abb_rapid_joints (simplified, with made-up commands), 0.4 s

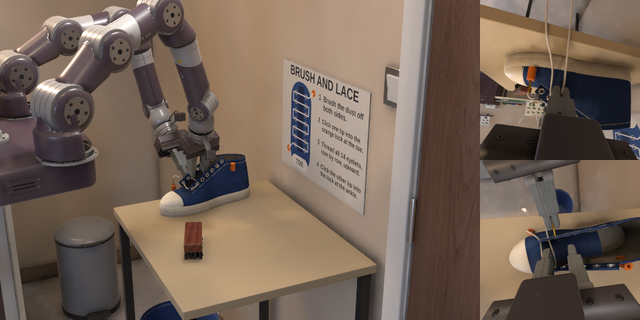R joints -13 49 7 104 71 22 -143, 471 -12 110, 11 39 -91, 99 -4 10, 26. L joints 4 60 12 93 77 49 13, 471 53 82, 5 -74 -67, 100 0 7, 2. Torso joints 792. Base. Camera -353 -1557 782, 50 80 -35, 85 -53 -1
T_ROB_R: MoveAbsJ [-13.2,48.8,7.4,104.3,71.3,21.8,-143.2], v10, fine, tool0;
T_ROB_R: g_MoveTo 26.2;
T_ROB_L: MoveAbsJ [4.1,60.3,12.4,93.2,77.2,49.2,13.3], v10, fine, tool0;
T_ROB_L: g_MoveTo 2.1;
Set_torso [791.6];
Set_base [0.0,0.0,0.0];

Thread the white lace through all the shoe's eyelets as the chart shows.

T_ROB_R: MoveAbsJ [-13.2,49.1,7.2,104.0,70.5,22.0,-142.9], v10, fine, tool0;
T_ROB_L: MoveAbsJ [2.3,60.0,12.7,93.4,78.9,48.8,13.4], v40, fine, tool0;
T_ROB_L: g_MoveTo 0.0;
Set_base [0.1,0.2,0.0];
